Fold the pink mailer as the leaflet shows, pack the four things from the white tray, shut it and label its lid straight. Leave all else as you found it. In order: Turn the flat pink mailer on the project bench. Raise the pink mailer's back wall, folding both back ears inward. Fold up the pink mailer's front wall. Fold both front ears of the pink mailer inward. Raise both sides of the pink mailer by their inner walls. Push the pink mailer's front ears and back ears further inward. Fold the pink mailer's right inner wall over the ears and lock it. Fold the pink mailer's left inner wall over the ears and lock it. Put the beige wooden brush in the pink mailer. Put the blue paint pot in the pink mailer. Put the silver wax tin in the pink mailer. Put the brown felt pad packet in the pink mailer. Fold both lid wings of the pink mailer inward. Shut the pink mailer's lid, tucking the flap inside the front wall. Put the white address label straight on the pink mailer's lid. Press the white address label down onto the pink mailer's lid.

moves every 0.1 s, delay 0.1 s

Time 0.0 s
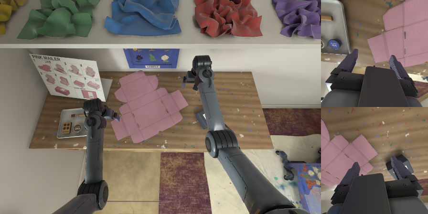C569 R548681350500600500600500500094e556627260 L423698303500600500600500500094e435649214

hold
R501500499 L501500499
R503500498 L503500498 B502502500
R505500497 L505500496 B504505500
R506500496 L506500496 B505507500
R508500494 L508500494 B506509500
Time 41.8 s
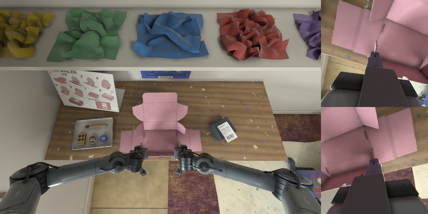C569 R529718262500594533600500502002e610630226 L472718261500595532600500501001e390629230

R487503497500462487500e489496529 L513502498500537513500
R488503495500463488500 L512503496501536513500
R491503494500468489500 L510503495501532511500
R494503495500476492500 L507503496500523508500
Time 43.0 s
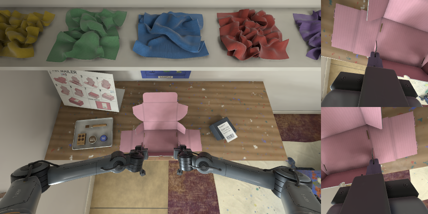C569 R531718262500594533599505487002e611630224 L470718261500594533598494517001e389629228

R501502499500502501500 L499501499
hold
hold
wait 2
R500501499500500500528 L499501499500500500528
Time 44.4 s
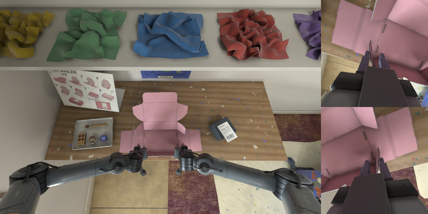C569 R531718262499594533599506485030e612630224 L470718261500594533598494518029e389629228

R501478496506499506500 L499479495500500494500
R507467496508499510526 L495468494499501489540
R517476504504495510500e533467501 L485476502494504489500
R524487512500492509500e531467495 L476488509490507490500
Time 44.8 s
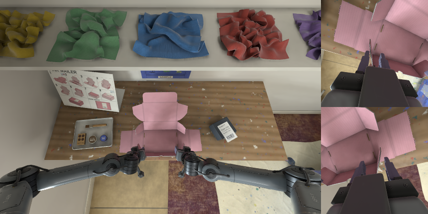C569 R532710261491591539598515487064e619623226 L469710259508594533597486518038e382625225

R528492517496490508500e527466498 L470493513488509491500
R532495517491488504500e520467508 L465495514486511495500
R537498518486487500500e512472515 L461497516485512498500
R539509520484491495500e500486521 L462508519488509502500
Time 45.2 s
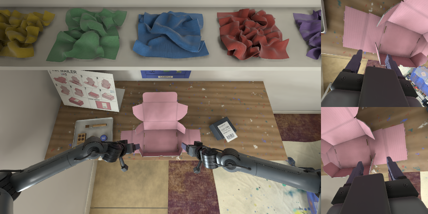C569 R546705268475593529597525503070e631605228 L454705265523597511597476506069e373614225

R536527520484497490500e485505527 L464527521493505508500
R527537516485500487500e474518531 L473536518497502512500
R518535512487501487500e468521531 L482534515499500513500
R509524507491501490500 L490523509500500510500
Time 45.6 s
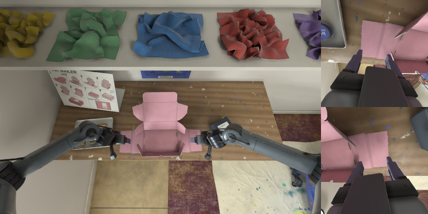C569 R560717275488599506599512503070e622610240 L441717273512599500599488502069e379618232

R503510503496500495500 L496510503
hold
hold
hold
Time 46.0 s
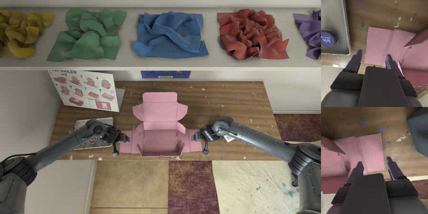C569 R561721277495600500600505502070e619612243 L439721274505600500600495502069e381620233

R500501500 L500501500
R499508500 L501508500
R499516499 L503516499
R499519498 L502519499
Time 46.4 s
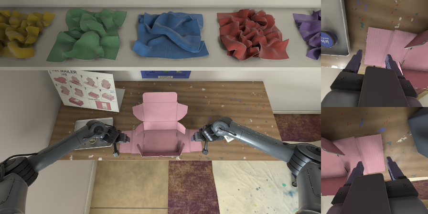C569 R561725277495600500600505502070e618614243 L439725274505600500600495502069e382621233

R499519499 L501519500
R500516500 L500516500
R500512500 L501513500
R498507500 L502507500
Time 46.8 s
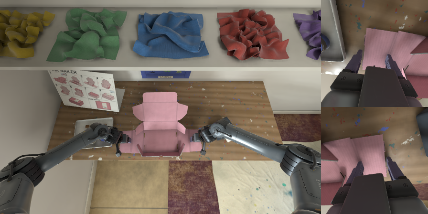C569 R561732276495600500600505502070e615617243 L440732274505600500600495502069e385624233

R496502500 L503502500
R496500500 L505500500
R496500500 L505499500
R497495500 L505494500
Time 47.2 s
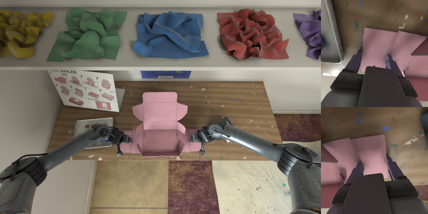C569 R560732276495600500600505502070e614618243 L441733274505600500600495502070e386625233

R496488500 L505488501
R493482500 L507482501e496494505
R489478500 L510478501
R484477501e502493506 L515477501
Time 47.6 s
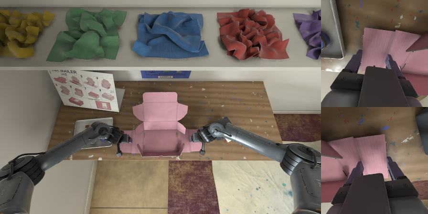C569 R559727276496600500600504502071e615616243 L442727274504600500600496502070e385623234

R480477500 L519478500
R477480500 L522480500
R479486500 L521485500
R496499500 L503499500
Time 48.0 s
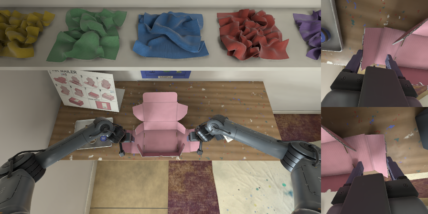C569 R552717276497600500600503502070e614615247 L449717274504600500600496502070e386623237

R516512501 L484513500
R523525500 L476525499
R520532500 L479531499
R512529500 L487529499
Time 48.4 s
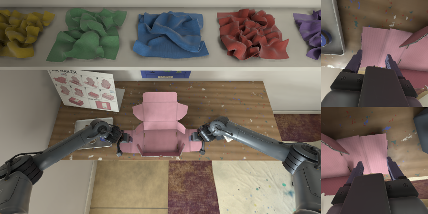C569 R559726276495600500600505502070e616616243 L441726274505600500600495502069e384622234

R504521500 L497521500
R498510500502500500500 L503510501502500500500
R495500500504500500500e502498500 L505500500503500500500
R493488500505500500500 L507488500505500500500
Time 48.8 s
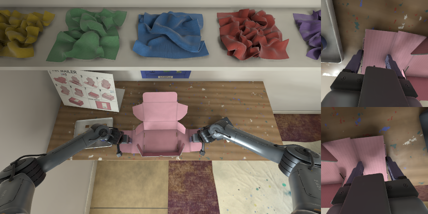C569 R559732276495600503600505502070e615617243 L441732274505600502600495501069e385624233

R492479501505500500500 L509479501506500500500
R488477500506500501500 L511477500506500500500
R484478499506500501500 L515479500506500500500e496495500
R481482499505500500500 L519482500506500500500
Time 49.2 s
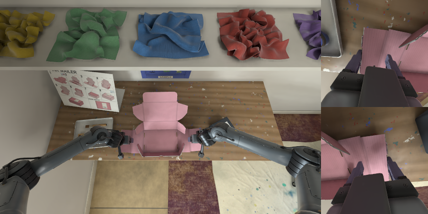C569 R554722276495599511600505503070e619615241 L446722274505599511600495501070e381622231

R479486500505500500500 L521486501505500500500
R478492499505500501500 L522492500505500500500
R478496499505500501500 L522496499505500499500
R480500498503499503500 L519500498503501497500
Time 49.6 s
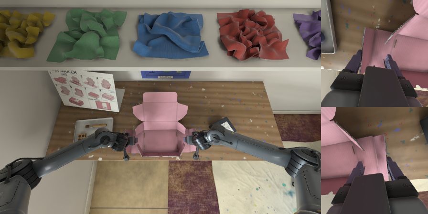C569 R546718276495598519600505503070e617617241 L455718275505598520600495501070e383624231

R484502499502499505460 L514501499501501495460
R497502500501500502460 L504502500501500498460
R507502500500500498460 L493503500500500502460
R512503500500501496500 L488503500500500503500
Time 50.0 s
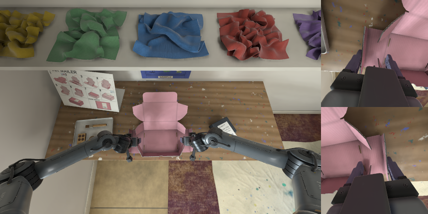C569 R543718276492597521600508504070e616617241 L457718274507597521600492500063e384624230

R514503501500501496460e502497502 L487503500500499504460
R513503500500501496460e501497503 L487503500500499505470
R512503500500501496463 L489503500500499504470
R507502500 L492502501
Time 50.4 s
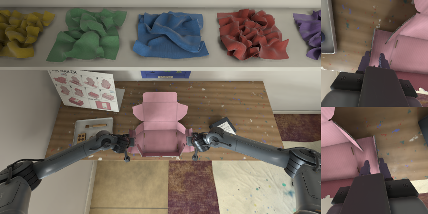C569 R549719276498598521600501502030e617616241 L452719274501598521600499501030e383624230

L497501500
hold
hold
hold
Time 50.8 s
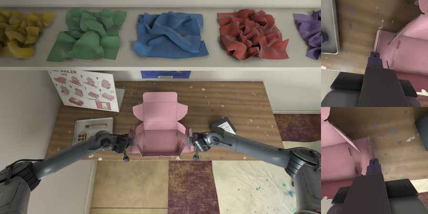C569 R550720276499598521600500502002e617616241 L450720274500598521600499502002e383623230

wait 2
R498494500500500500500 L501493500
R497486499 L502484500e499497505
R493479499 L506477501500500500500e501498507
R489474498500501500500 L511474502500501500500e505501507
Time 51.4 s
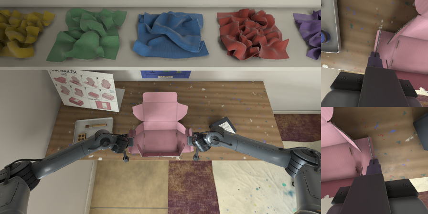C569 R550715276500598521600500501002e618615242 L451715274500598521600500501002e382622231

R483473498 L517474502
R479476499 L520475502
R475480499500500502500 L524479501
R471483499500500502500 L528483501500501499500
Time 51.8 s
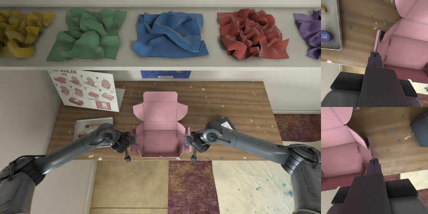C569 R544706275502598521600498500002e615616244 L456705275499598521600501500002e386624234

R468488499 L531488501e525508518
R467493499500500502500 L532493501e523502523
R472498499 L527498500e517497523
R480502499 L519501499e511496518
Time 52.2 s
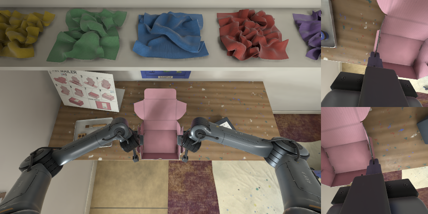C569 R532700275502598521600498500002e604621251 L468700275499598521600502499001e397628243

R493504499 L506502499e501494510
R505504499 L496502499e490492503
R516505499 L485503500e481491496
R522507499 L478505500
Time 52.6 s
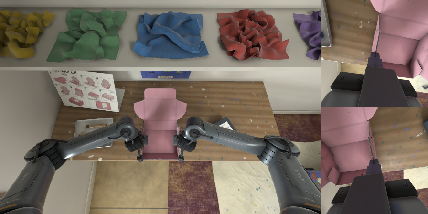C569 R529700275500598521600500500002e601621252 L471700275499598521600501499001e399625248

R524510499 L476508499
R522511499e523490488 L478510499
R513509499 L487508499
L496504499
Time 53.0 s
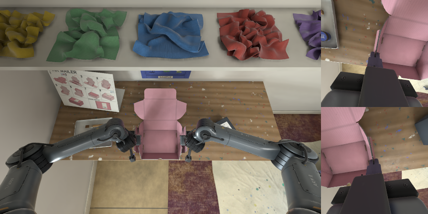C569 R539702275501598521600499500002e612617247 L460702275499598521600501499001e388621243

hold
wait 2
R498501499 L501502499500499499528
hold
hold
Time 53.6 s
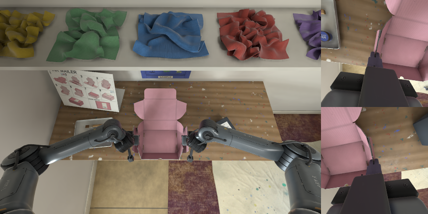C569 R540703275501598521600499500002e612617247 L460702275499598521600501500001e388621243

L502501500
L501500500500500499500
hold
L499491502500500500540
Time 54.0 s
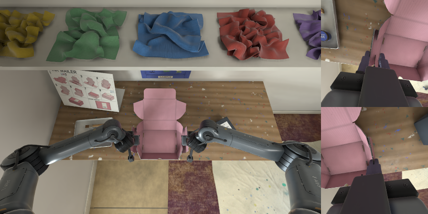C569 R539703275500598521600500500002e612617246 L460702275500598521600500500029e388621243

L499475505500500500540e501492511
L499473507500508499540e493481515
L500487507499522497536e483479506
L500499505499531496500e480485493
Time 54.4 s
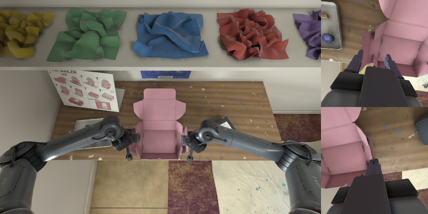C569 R540703275500598521600500500002e612617246 L460694277503598521599499490069e385615246

L501503504499533496500e483491488
L501504506500533496500e487491492
L500505507500533495500
L499506507500532496500
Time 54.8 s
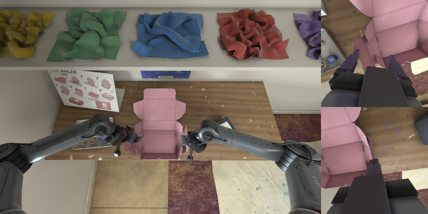C569 R539703275500598521600500500002e612617246 L460695280518597514582493443094e379610243

L499506507500532496500
L499505508499532496500
L498505507499532496500
L498506507500532496500
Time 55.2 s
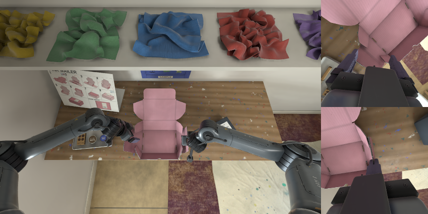C569 R539703275500598521600500500002e612617246 L460698283529596501545488412094e380608247

L498506506500532496500
L498506506500532496500
L498506507500532496500
L498504505499525497500
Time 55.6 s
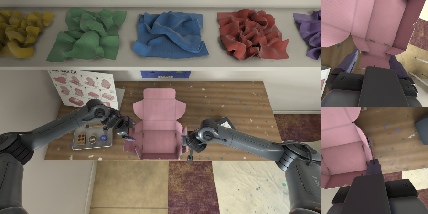C569 R539703275500598521600500500002e612617246 L459701286532594486497486401094e385608254

L499501503500512498500
L499501500500503500500
hold
hold
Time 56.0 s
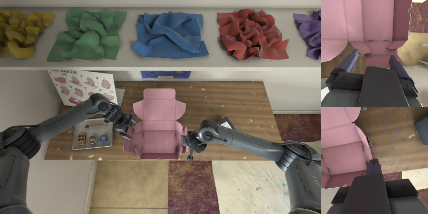C569 R539703275500598521600500500002e612617246 L458701287531593480480486403094e387607256

hold
hold
L499508500500498500500
L497517501500497500500
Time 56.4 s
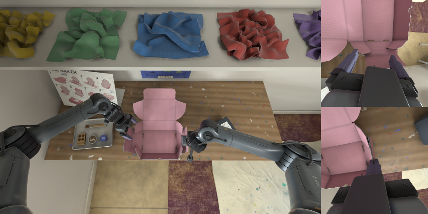C569 R539703275500598521600500500002e612617246 L458703287531593481481486403094e387608255

L497519500500497500500
L498517501500497500500e502504499
L499515500500498500500e503503500
L499512501
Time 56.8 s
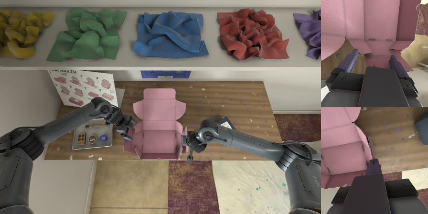C569 R539703275500598521600500500002e612617246 L457710287532593482485486402094e389610255

L500508499
L501504498
L503500493
L504498488
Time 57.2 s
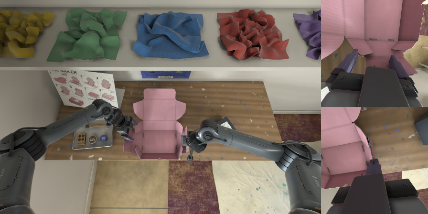C569 R539703275500598521600500500002e612617246 L458712286532593482486487402094e389611254

L505498484499500500500
L507499483
L508500483
L508502483
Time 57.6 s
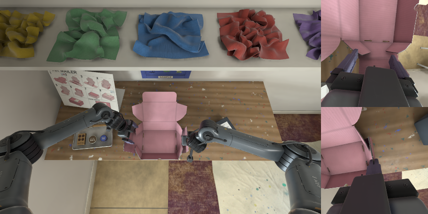C569 R539703275500598521600500500002e612617246 L460711281532593483486487402094e387611252

L507503483498501500500
L508504483
L508505483
L508507485499500500500
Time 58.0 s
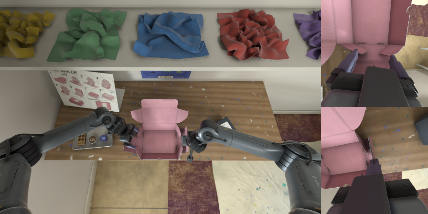C569 R539703275500598521600500500002e612617246 L462711274532593482486486402093e386612250

L505508490504500499500
L503508496508501499490
L502506499505501499500
L503505501500501500479
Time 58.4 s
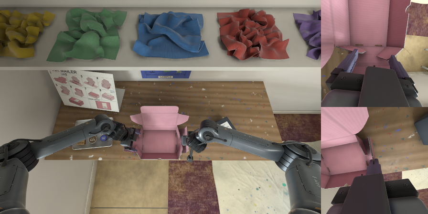C569 R539703275500598521600500500002e612617246 L464713271533594490485494401091e383614246

L504505501498502500500
L505504501499503500485
L504504501499502500500
L505503501498501500489
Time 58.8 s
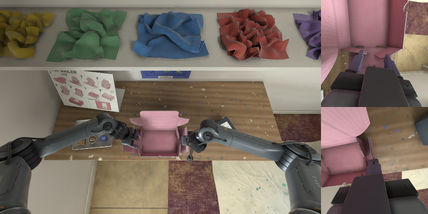C569 R539703275500598521600500500002e612617246 L465714272533594487482492402061e386614248

L506504502
L505504502499499501489
L504505503500497501500
L505504502501496500490
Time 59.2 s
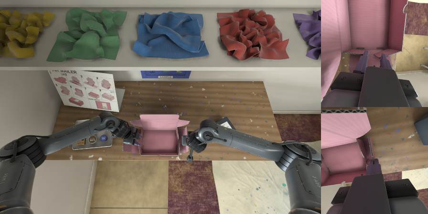C569 R539703275500598521600500500002e612617246 L467715274532594486484491402038e388616249

L505505502502492500500
L504505501503488500491
L502507501505490500500
L501506500506494500500
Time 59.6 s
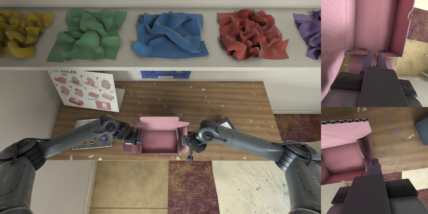C569 R540703275500598521600500500002e612617246 L469716275534594495497496400017e387617246

L500506500505497500500
L500505499
L500505499500499500500
hold
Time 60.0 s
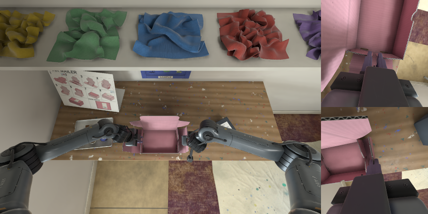C569 R540703275500598521600500500002e612617246 L469717275535594500500500400017e385617244

hold
R500501499500500500528
hold
hold
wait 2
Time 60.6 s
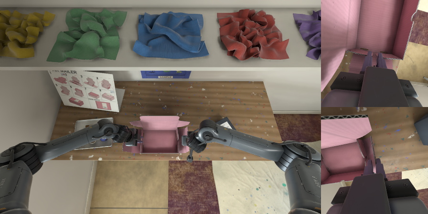C569 R539703275500598521600500500020e612617246 L469716275535594500500500400017e385617244

hold
R501491500500500500520
R501476500
R500476500499491500540
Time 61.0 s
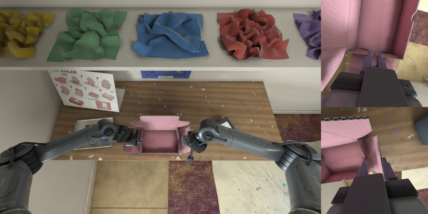C569 R539698275500598521600500500050e612616247 L469716275535594500500500400017e385617244

R500491500497474498536
R501503500497463497500
R501509500497459497500
R501511499497459496500e502492506
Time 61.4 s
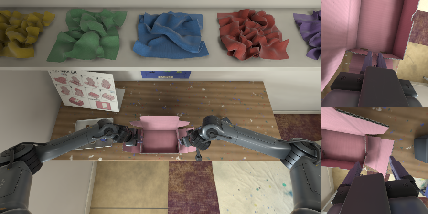C569 R539698275494599515588498548086e615613248 L469716275535594500500500400017e385617244

R501512500497459496500e499493509
R501512500497458497500e497495508
R501512499496458497500e495496509
R501513499496459497500e492497511
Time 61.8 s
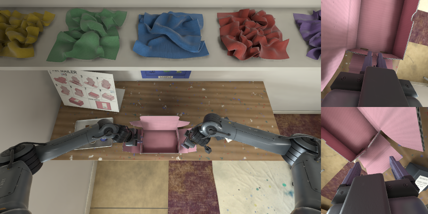C569 R540703275493600506542498591086e613610252 L469717275535594500500500400017e385617244

R501514500497460497500e490498512
R501520499498469497500
R500530500499485499500
R493533499500497499500
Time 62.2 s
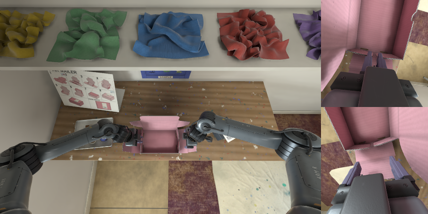C569 R540713275495600500500500600086e608612255 L469716275535594500500500400017e385617244

R482527499500500497500
R471519499500500497500
R466512500501501497500
R465506500
